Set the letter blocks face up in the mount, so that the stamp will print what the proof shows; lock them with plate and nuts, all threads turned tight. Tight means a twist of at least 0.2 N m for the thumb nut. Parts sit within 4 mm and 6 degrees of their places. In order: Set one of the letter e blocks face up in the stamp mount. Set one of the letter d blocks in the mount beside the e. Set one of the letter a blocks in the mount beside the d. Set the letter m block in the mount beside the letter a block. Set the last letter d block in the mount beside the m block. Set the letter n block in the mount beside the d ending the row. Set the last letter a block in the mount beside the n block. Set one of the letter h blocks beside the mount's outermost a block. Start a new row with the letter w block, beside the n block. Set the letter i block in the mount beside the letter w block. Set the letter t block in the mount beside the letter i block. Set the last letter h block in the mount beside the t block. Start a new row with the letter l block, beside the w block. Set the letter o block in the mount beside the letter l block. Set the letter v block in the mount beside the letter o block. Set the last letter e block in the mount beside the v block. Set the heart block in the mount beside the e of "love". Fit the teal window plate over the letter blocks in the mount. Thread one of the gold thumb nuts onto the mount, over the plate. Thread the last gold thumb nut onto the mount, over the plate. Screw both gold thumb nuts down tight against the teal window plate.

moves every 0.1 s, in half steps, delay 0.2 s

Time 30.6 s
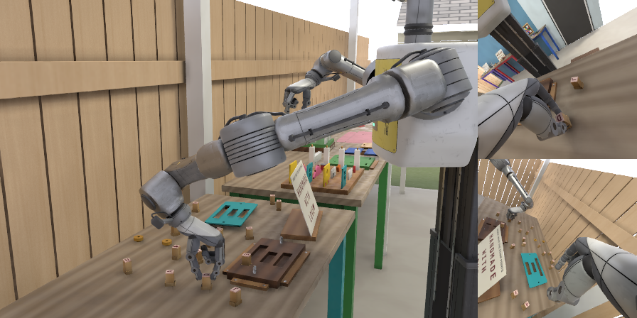C512 R550549672482598490414479454025t514522634i517579635m507547580r489544572e658537670 L478627506500600500400500497008t515468635i517436636m506453580r489457571e506538453

L501464498t501487496i501512496m500500497r500500497
L501434498t501488497m500500497r500500497e491458486
L504416498t501488497m500500497r500499497e492444479
L508430499500494500500t501488497m500500497r500499497
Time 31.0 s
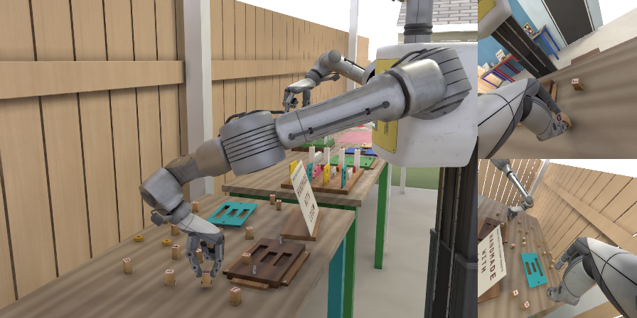C512 R550549672482598490414479454025t514522634i517579635m507547580r489544572e658537670 L478624506500600500400500496007t516467634i517436636m506453575r489457567e506536452

L517460505500484500500
L538484515501464498500t501488497m500500497r500499497
L561496522501442498500
L578500529501420498500t501488497m500499497r500499498e529500424
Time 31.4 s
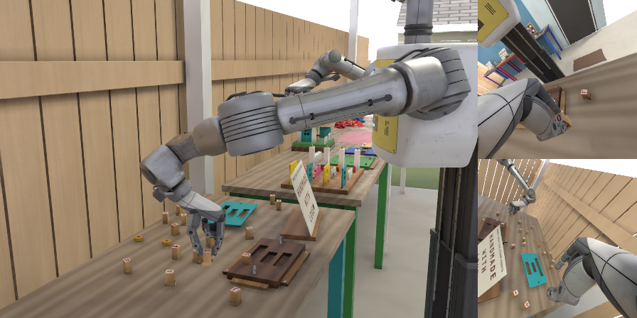C512 R550549672482598490414479454025t514522634i517579635m507547580r489544572e657537670 L481610507499600500401499489007t516467634i517436636m507452571r489456563e506527444

L587500534500408500500e534492418
L585498537500402500500e539486417
L577500536503402500500e538488427
L562500533506408500500t501487496r500499500
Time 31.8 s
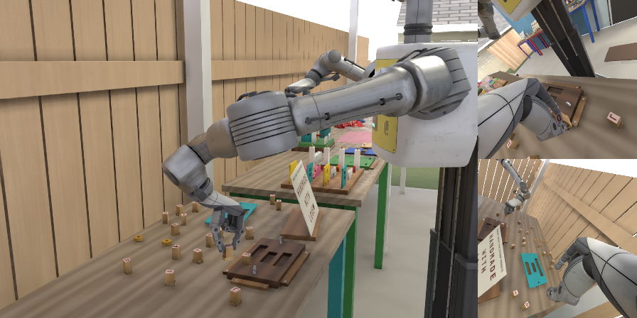C512 R550549672482598490414479454025t514522634i517579635m507547580r489544572e658537670 L494611513499600499417498444007t516467634i517436636m507451568r489454560e511526432

L550498531506416500500t501487496e541530448
L542498531504416498500t501488497e566606446
L532500533503408500500e584658459
L516500530503402503500
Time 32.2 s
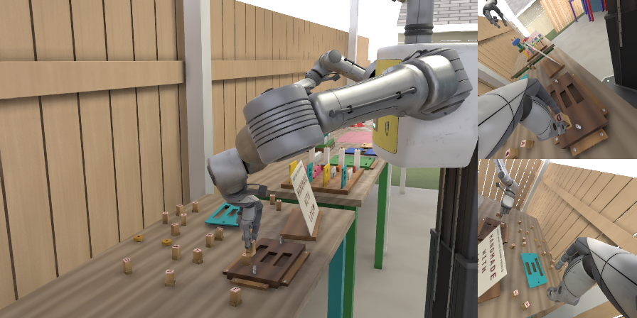C512 R550549672482598490414479454025t514522634i517579635m507547580r489544572e657537670 L507611520500600498468498405007t516467634i517436636m507451568r489454560e518526420

L502498531503400505500t501487497
L492498530502400504500
L482500529503400503500
L476504527500408503500t501488496
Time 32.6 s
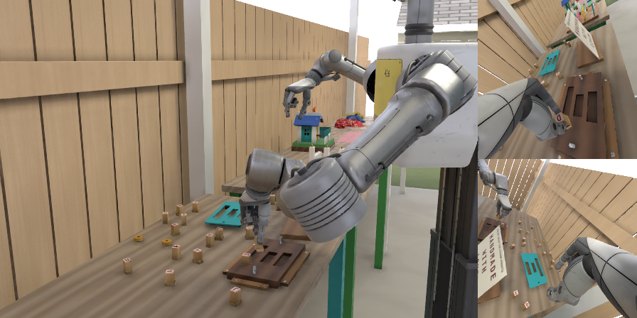C512 R550549672481598490414479454025t514522634i517579635m507547580r489544572e657537670 L511610526501600499533499406007t516467634i517436636m507451568r489453560e533556416

L476512521500418503500
L481516515500438503500
L491518508499462502500
L497514503497482503500
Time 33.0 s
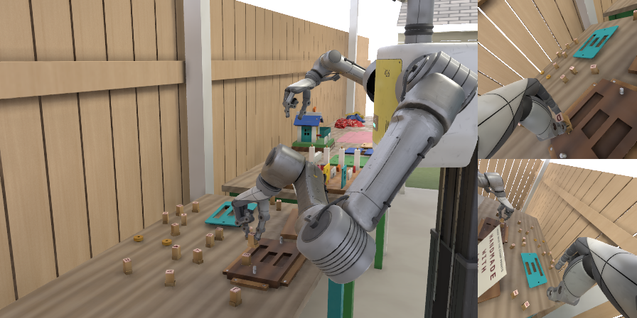C512 R550549672482598490414479454025t514522634i517579635m507547580r489544572e657537670 L506611532501600501583499445007t516467634i517436636m507451568r489453560e541578432

hold
hold
hold
L498500499
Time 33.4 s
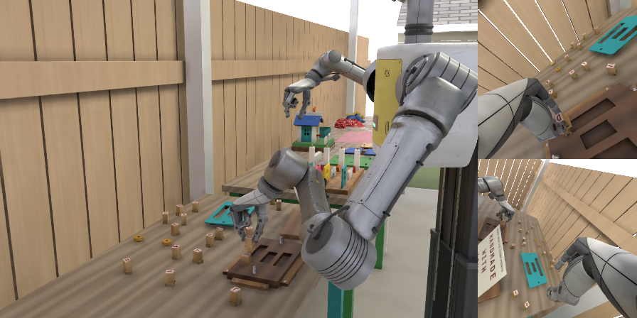C512 R550549672482598490414479454025t514522634i517579635m507547580r489544572e657537670 L505614534500600500592500460007t516467634i517436636m507451568r489453560e543584438

L497500500e493496502
L500506500500500503500e498498499
L504512498503500505500
L505522497505500510500
L507526495505500510500
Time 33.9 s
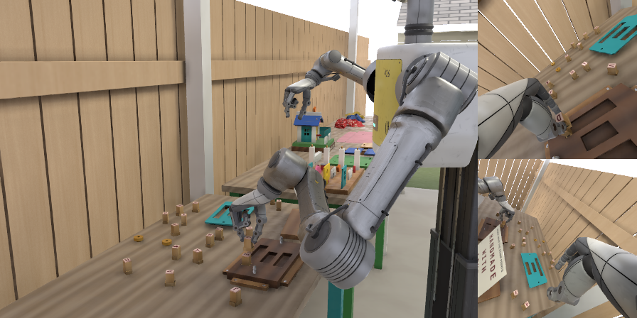C512 R550549672482598490414479454025t514522634i517579635m507547580r489544572e657537670 L504615534498600500592501460007t516467634i517436636m507451568r489453560e544584438

L505526494505500510500
L504522495
L503518497502500504500
L501514498
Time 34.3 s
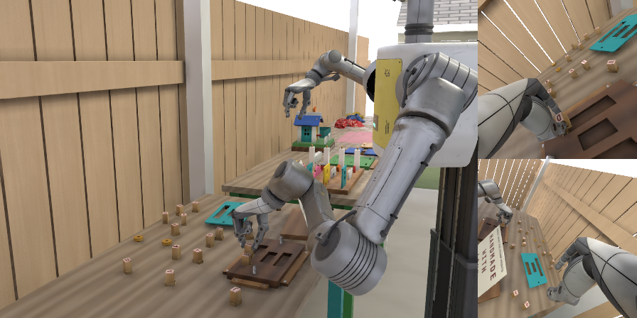C512 R550549672482598490414479454025t514522634i517579635m507547580r489544572e657537670 L505620534492600503591508460007t516467634i517436636m507451568r489453560e549586436

L503508497
L505502497
L507502495
hold
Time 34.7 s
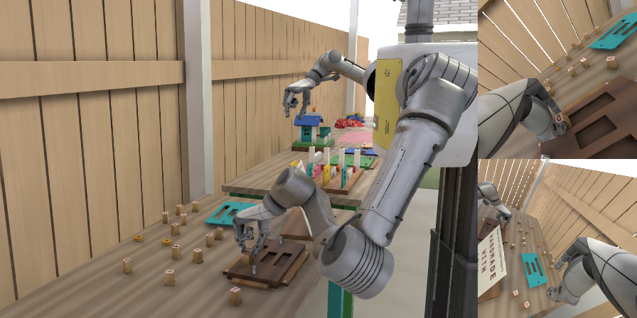C512 R550549672482598490414479454025t514522634i517579635m507547580r489544572e657537670 L505623534491600503591510460007t516467634i517436635m507451568r489453560e550587435

L501502498498500493500t501487497
L497504500496500489500
L494504500495500488500
L496504499495500490500
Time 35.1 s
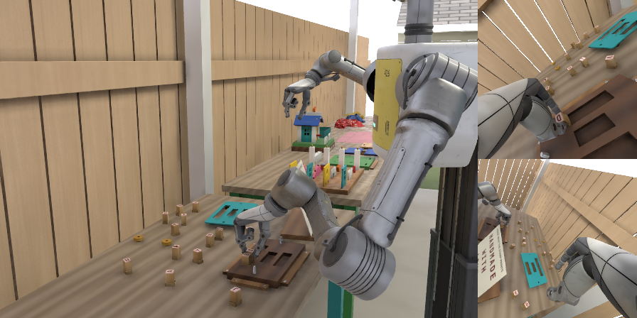C512 R550549672482598490414479454025t514522634i517579635m507547580r489544572e657537670 L505623533494600503592507460007t516467634i517436636m507451568r489453560e549587436

L497502497497500495500
hold
L500502497
L500504497500500500500
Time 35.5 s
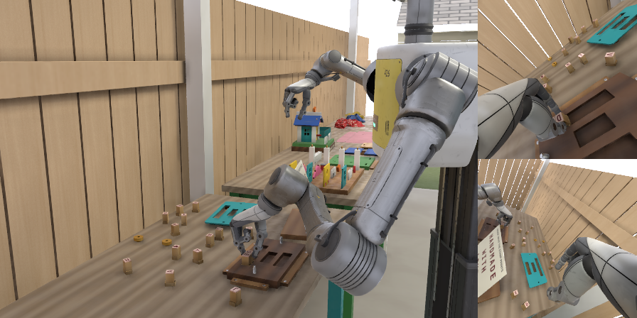C512 R550549672482598490414479454025t514522634i517579635m507547580r489544572e657537670 L504624534500600500592500460007t516467634i517436636m507451568r489453560e547586437

Le493496499
hold
hold
hold
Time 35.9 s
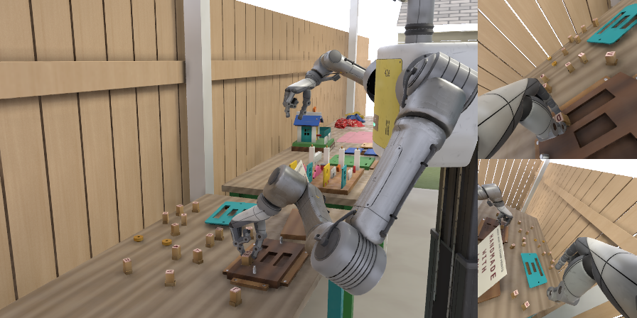C512 R550549672481598490414479454025t514522634i517579635m507547580r489544572e657537670 L504625533500600500592500460007t516467634i517436636m507451568r489453560e547586437

L503500497t501491498i501508498
Lt500497499i500503499
Lt500501500i500500499
Li500499500
Lt500501500
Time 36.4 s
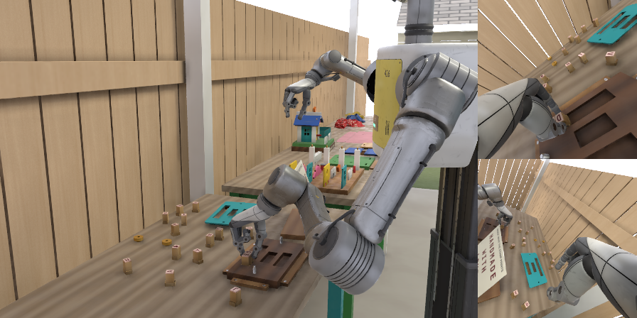C512 R550549672482598490414479454025t514522634i517579635m507547580r489544572e657537670 L504625533500600500592500460008t516468634i517435636m507451568r489453560e546586437

L501496498t500501500i500499500
L501484498t500503500i500498500
L501468498t499506500i499492500m500501503r500501503
L498452496t498508500i499489500m500502505r500501506
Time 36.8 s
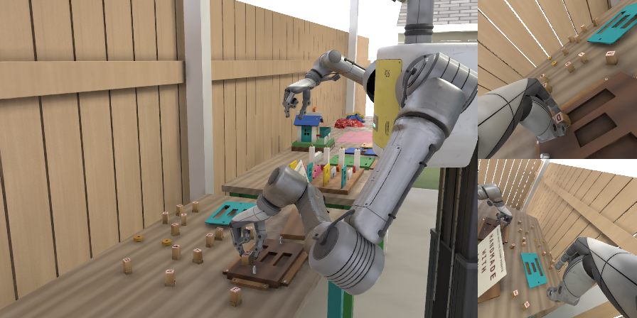C512 R550549672482598490414479454025t514522634i517579635m507547580r489544572e657537670 L504624533500600500592500460011t515470634i517434636m507451568r489453560e546586437

L490444494500498500500t499508500i500490500m500501508r500501506
L465458480500490500500t499504500r500501506
L435482464500482500500t500501500m500499504r500502505e481478491
L405496448500474500500t500499500m500500502e479474487
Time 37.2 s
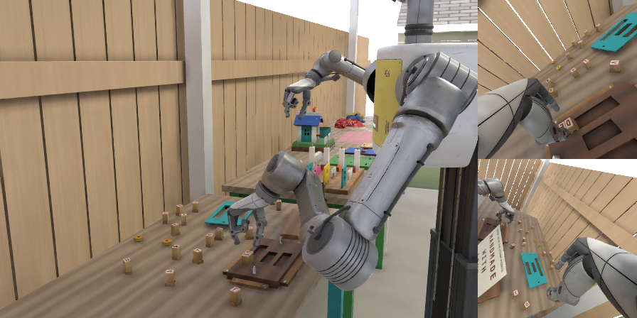C512 R550549672482598490414479454025t514522634i517579635m507547580r489544572e657537670 L502615533500600500592500461025t514478634i516422636m507453575r489455566e543583437

L381498435500468500500m500500502r500501502e475474489
L371500429500464500500m500500502e474476496
L371500432502464501500m500500502e472476505
L381508438500468503500m500500502
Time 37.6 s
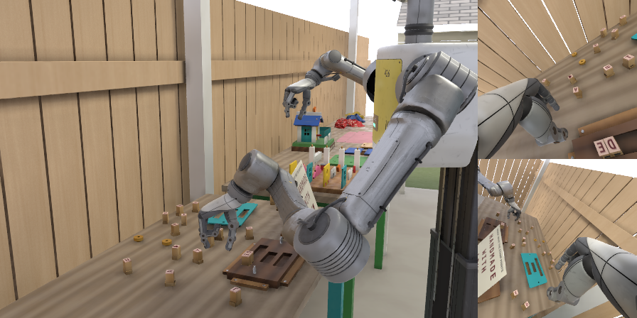C512 R550549672481598490414479454025t514522634i517579635m507547580r489544572e657537670 L481614522501600500598499480025t514478634i517421636m507453578r489457571e539579435

L399518446500472503500
L435522462499482502500
L468518479500490503500
L489510491
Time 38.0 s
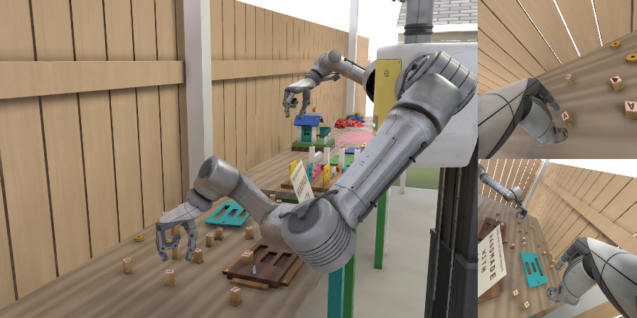C512 R550549672482598490414479454025t514522634i517579635m507547580r489544572e657537670 L458617510501600500600499502025t514478634i517421636m507453580r489457571e534575436

L498504496
L501500498499500502500
hold
hold
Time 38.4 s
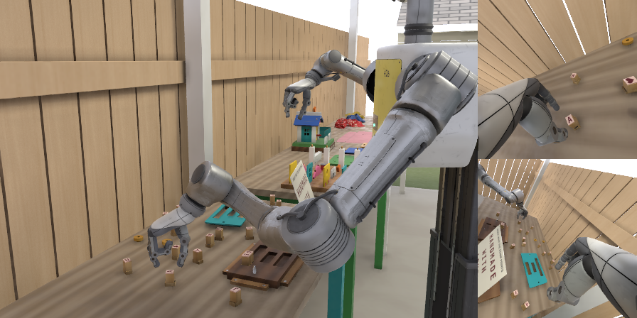C512 R550549672481598490414479454025t514522634i517579635m507547580r489544572e657537670 L455619508500600500600500504025t514478634i517421636m507453580r489457571e534575437

L502506501t500498500i499503500
L502514504
L501526508t500494499i500507499m500500499r500500499
L499534513t500499500i500502500m500500501r500500501
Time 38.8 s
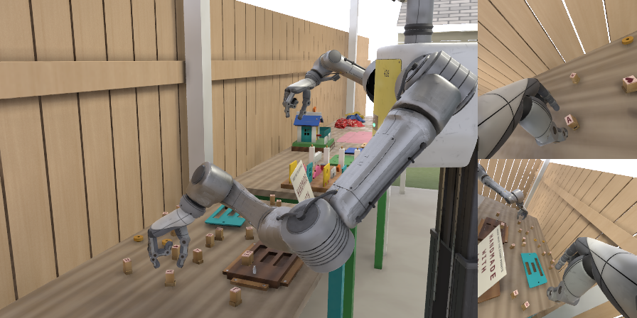C512 R550549672482598490414479454025t514522634i517579635m507547580r489544572e657537670 L455620509500600500600500504023t514477634i516422636m507453580r489457571e534575438

L499530510t500499500i500503500m500500501
L500520503i500499500r500500501e500504506
L504510498t500499500e498500499
hold
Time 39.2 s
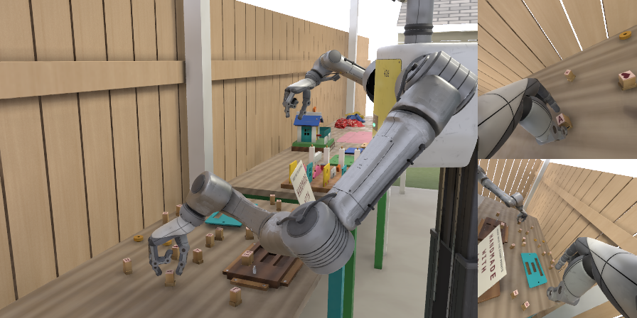C512 R550549672482598490414479454025t514522634i517579635m507547580r489544572e657537670 L454626511500600500600500504019t514475634i516426636m507453581r489457572e534578441

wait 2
Lt500499500i500502500m500500499
Lt501495500i500505500
Li500505500
Lt501496500i500505500
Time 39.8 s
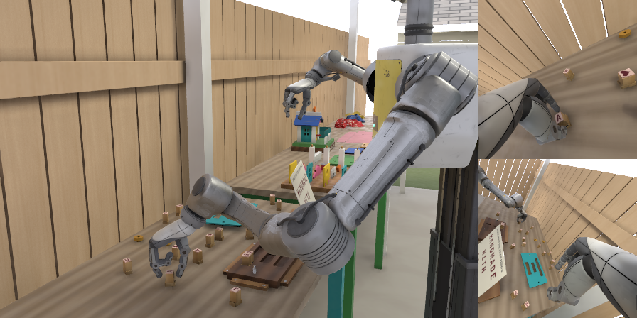C512 R550549672482598490414479454025t514522634i517579635m507547580r489544572e657537670 L455627511500600500600500504018t515474634i517425635m507453581r489457572e534578441

Lt501496500i500505500
L501498498i500505500
Lt500496500i500506500
Lt500499500i500503499
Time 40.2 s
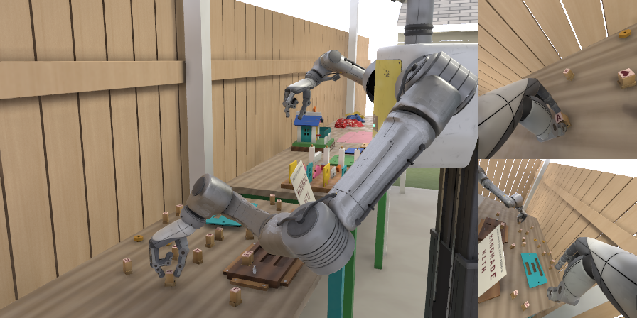C512 R550549672482598490414479454025t514522634i517579635m507547580r489544572e657537670 L455627511500600500600500504010t515468634i517432636m507453580r489457572e534578441

Lt500495499i501506498m500500499r500500498
Lt501490497i502509497m500500496r500500497
L501496498t501488496i502510496r500500497
L501482498t501487496i502512496m500500497r500500497
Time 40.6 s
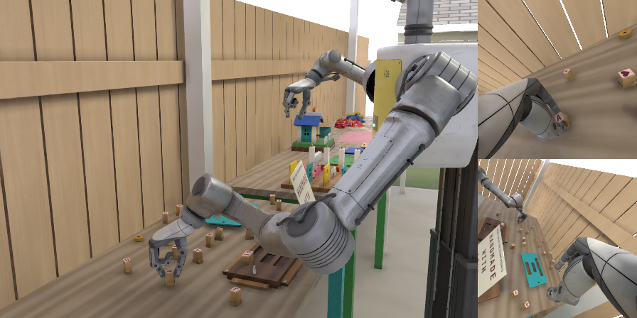C512 R550549672482598490414479454025t514522634i517579635m507547580r489544572e657537670 L455627511500600500600500504008t516468635i517435636m507453580r489457571e534578441

L504464498t501488497m500500497r500500497
L510434501500502500500t501489497m500500497r500500497
L520416507500506500500t501489497m500500497r500500497
L550428525500512500500t501488497i501511497m500500497r500499497e492484488
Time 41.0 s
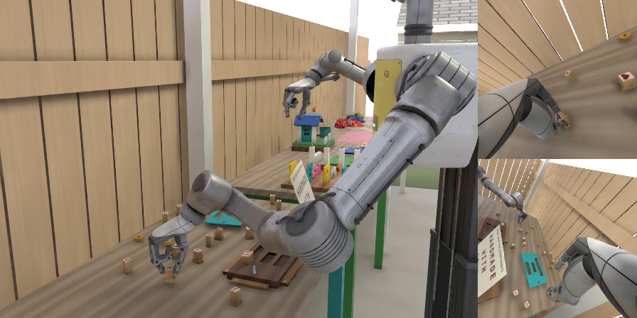C512 R550549672482598490414479454025t514522634i517579635m507547580r489544572e657537670 L455624511500600500600500504006t516466634i517435635m507453575r489457567e534577440

L585460543500520500500e505498491
L613484557500528500500t501488497m500500497r500499497e518514495
L626494566501532498500e523524501
L633498569500534497500t501489497i502512496m500499497r500499498e520526510
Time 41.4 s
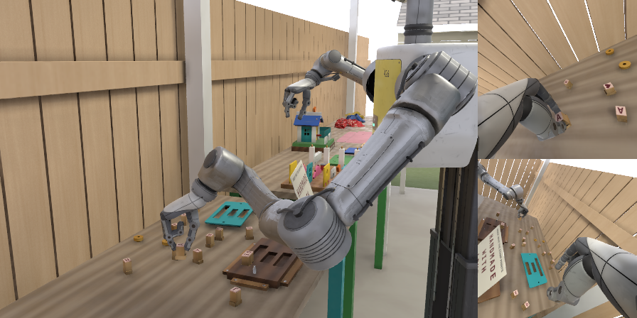C512 R550549672482598490414479454025t514522634i517579635m507547580r489544572e657537670 L464611516499600500600501496006t516466634i517435636m507453571r489456563e533574437

L632502568500536497500e520526517
L622508562501532498500e520526520
L603514553501526498500t501489497r500499499e518526522
L570518535500518497500e512520516
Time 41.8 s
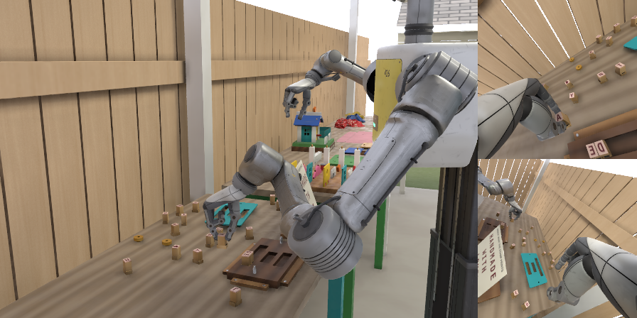C512 R550549672482598490414479454025t514522634i517579635m507547580r489544572e657537670 L493610532499600500595501470007t516466634i517435635m507452568r489455561e539581440

L539516519500510497500
L517510505500504500500
hold
hold
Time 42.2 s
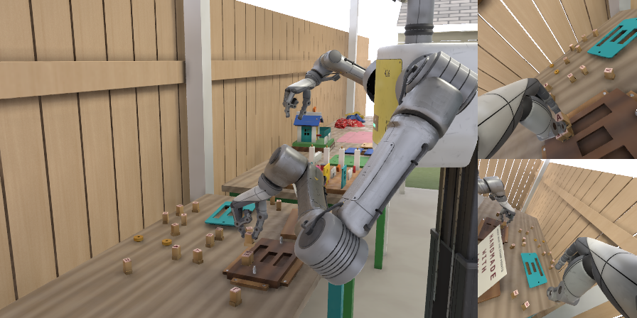C512 R550549672482598490414479454025t514522634i517579635m507547580r489544572e657537670 L505613538500600500592500460007t516466634i517435635m507452568r489454560e541584442

L501498498501500498500
hold
hold
L504506498500498503500t501489497
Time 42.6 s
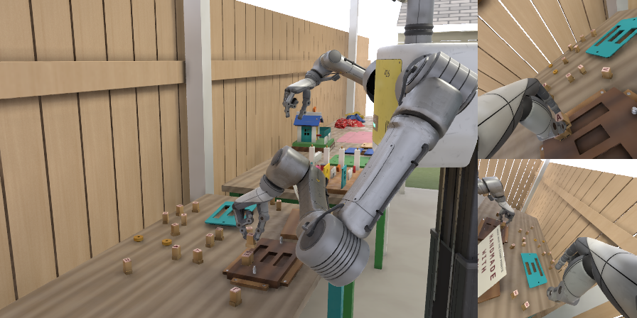C512 R550549672482598490414479454025t514522634i517579635m507547580r489544572e657537670 L506614538500600500591500459007t516466634i517435635m507452568r489454560e541584442

L505514497502496507500t501489497
L507522495505498510500t501489497
L507526495505500510500t501489497
L505526494503500508500t501489497
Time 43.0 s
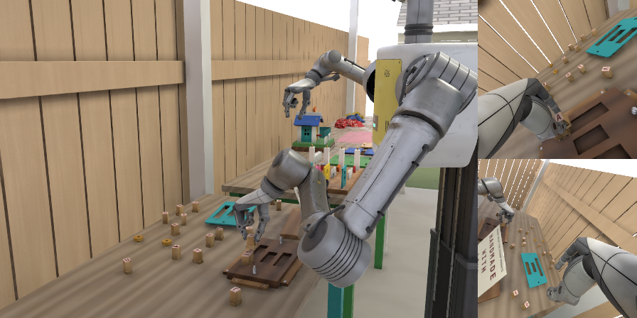C512 R550549672482598490414479454025t514522634i517579635m507547580r489544572e657537670 L506615538498600501592502461007t516466634i517435635m507452568r489454560e543585442

L504522495503500508500t501489497
L503518497t501489497
L503514497t501489497
L503506497t501489497
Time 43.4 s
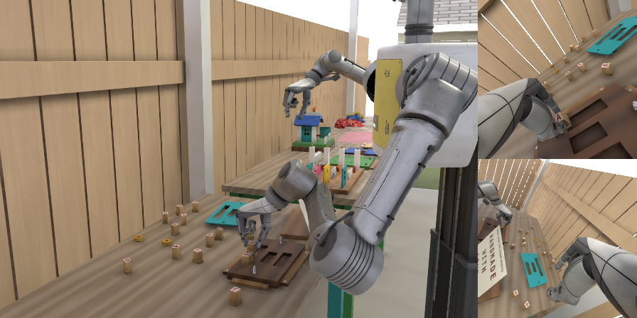C512 R550549672482598490414479454025t514522634i517579635m507547580r489544572e657537670 L507621538491600503592509461007t516466634i517435635m507452568r489454560e548588439

L505502497t501489497
L505500497t501489497
L505500497t501489497
L501502498498498493500t501489497
